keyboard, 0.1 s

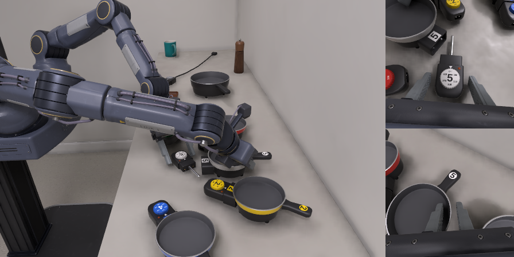R 124 459 655, 46 76 45, 70 0 -72, 24. L -55 495 747, 33 77 -55, -86 0 -51, 70. Camera 1335, -2 47 88, 100 4 0

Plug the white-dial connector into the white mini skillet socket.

R> x24 L> s1 x40
